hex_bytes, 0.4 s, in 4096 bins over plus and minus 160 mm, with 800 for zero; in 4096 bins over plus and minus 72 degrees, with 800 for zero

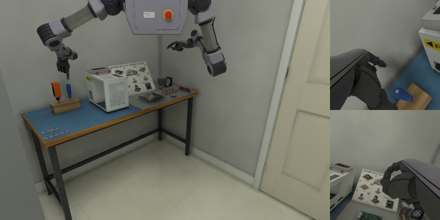R 63 187 1543, -61 79 8, -52 -47 71, 0, tips 33 78 95, 26 110 121, 5 40 64, -11 38 58, -27 36 55. L -709 347 1463, -3 100 -2, 49 0 -87, 70, tips 15 12 123, 26 -103 125, 5 -44 75, -11 -40 66, -27 -38 60. Base. Camera 1353, 0 38 92, 100 -1 0

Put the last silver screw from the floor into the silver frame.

800800800800800800FFF8008008008008008008008008008008008008008008009B19808527DF7C89137B98017588017F58BC7E8800800800800800800800800800800800800
